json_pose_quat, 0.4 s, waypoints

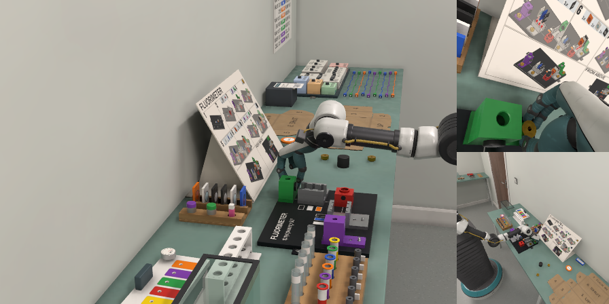R 581 -451 24, 0 0 -100, 82 -57 0, 16, tips 15 30 124, 23 62 126, 6 60 125, -10 43 56, -22 42 51. Base. Camera 577 1108 670, 10 -94 -34, -99 -10 -3
{"arm": {"position": [0.581, -0.451, 0.024], "rotation": [0.001, -0.887, -0.462, -0.001], "gripper": 0.016, "thumb": [0.015, 0.030, 0.124], "index": [0.023, 0.062, 0.126], "middle": [0.006, 0.060, 0.125], "ring": [-0.010, 0.043, 0.056], "little": [-0.022, 0.042, 0.051]}, "base": [0.000, 0.000, 0.000]}

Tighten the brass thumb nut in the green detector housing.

{"arm": {"position": [0.582, -0.453, 0.024], "rotation": [0.001, -0.865, -0.502, 0.001], "gripper": 0.026, "thumb": [0.015, 0.024, 0.125], "index": [0.024, 0.068, 0.126], "middle": [0.006, 0.067, 0.125], "ring": [-0.010, 0.042, 0.056]}}
